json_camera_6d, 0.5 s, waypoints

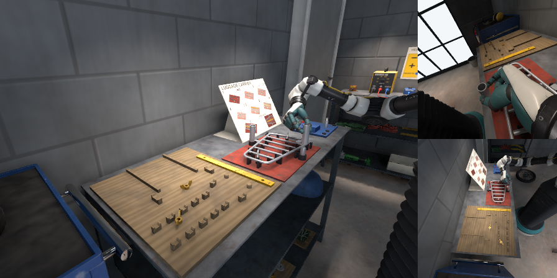R 363 -35 811, 29 80 -52, -94 14 -30, 11, tips 15 28 124, 15 63 125, 7 45 63, -10 42 56, -22 42 50. Base. Camera 393, -2 -93 -36
{"arm": {"position": [0.363, -0.035, 0.811], "rotation": [0.165, -0.577, -0.800, -0.943, 0.145, -0.299], "gripper": 0.011, "thumb": [0.015, 0.028, 0.124], "index": [0.015, 0.063, 0.125], "middle": [0.007, 0.045, 0.063], "ring": [-0.010, 0.042, 0.056], "little": [-0.022, 0.042, 0.050]}, "base": [0.000, 0.000, 0.000]}

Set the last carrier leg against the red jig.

{"arm": {"position": [0.364, -0.026, 0.816], "rotation": [0.186, -0.543, -0.819, -0.944, 0.133, -0.303], "gripper": 0.000, "thumb": [0.016, 0.037, 0.122], "index": [0.016, 0.054, 0.123], "middle": [0.007, 0.045, 0.063], "ring": [-0.011, 0.043, 0.056], "little": [-0.022, 0.042, 0.050]}, "base": [0.000, 0.000, 0.000]}
